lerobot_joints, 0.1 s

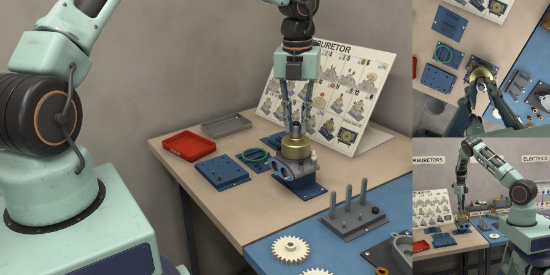R joints 53 51 -37 82 33 59 130, 166 -559 174, 0 1 -100, -74 -67 0, 23. Torso joints 434. Base. Camera -539 -2 610, 81 -37 -46, -45 -89 -9
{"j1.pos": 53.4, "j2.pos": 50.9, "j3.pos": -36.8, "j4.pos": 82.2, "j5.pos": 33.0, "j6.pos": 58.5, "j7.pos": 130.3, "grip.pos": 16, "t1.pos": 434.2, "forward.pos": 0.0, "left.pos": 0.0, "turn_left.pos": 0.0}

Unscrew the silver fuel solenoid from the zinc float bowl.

{"j1.pos": 54.7, "j2.pos": 50.1, "j3.pos": -34.7, "j4.pos": 82.2, "j5.pos": 30.9, "j6.pos": 57.9, "j7.pos": 121.0, "grip.pos": 10, "t1.pos": 434.3, "forward.pos": -0.2, "left.pos": 0.0, "turn_left.pos": 0.0}
